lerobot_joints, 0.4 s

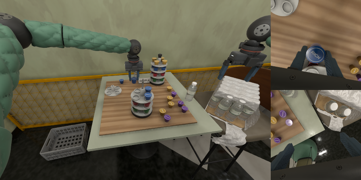R joints 101 68 -83 114 -80 104 -133, 669 -399 301, 0 0 -100, 0 -100 0, 110. L joints 113 34 -114 101 106 -76 77, 790 110 187, 1 0 -100, 28 -96 0, 41. Torso joints 541. Base. Camera 149 9 565, 80 11 -59, 14 -99 0
{"right_j1.pos": 100.8, "right_j2.pos": 67.6, "right_j3.pos": -83.0, "right_j4.pos": 113.6, "right_j5.pos": -79.5, "right_j6.pos": 103.7, "right_j7.pos": -132.6, "right_grip.pos": 100, "left_j1.pos": 113.0, "left_j2.pos": 34.2, "left_j3.pos": -114.2, "left_j4.pos": 100.6, "left_j5.pos": 106.1, "left_j6.pos": -76.0, "left_j7.pos": 76.8, "left_grip.pos": 37, "t1.pos": 540.7, "forward.pos": 0.0, "left.pos": 0.0, "turn_left.pos": 0.0}

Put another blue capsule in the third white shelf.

{"right_j1.pos": 100.8, "right_j2.pos": 67.6, "right_j3.pos": -83.0, "right_j4.pos": 113.5, "right_j5.pos": -79.6, "right_j6.pos": 103.6, "right_j7.pos": -132.6, "right_grip.pos": 100, "left_j1.pos": 116.5, "left_j2.pos": 34.7, "left_j3.pos": -114.3, "left_j4.pos": 109.3, "left_j5.pos": 107.7, "left_j6.pos": -75.4, "left_j7.pos": 95.7, "left_grip.pos": 35, "t1.pos": 541.2, "forward.pos": 0.0, "left.pos": 0.0, "turn_left.pos": 0.0}
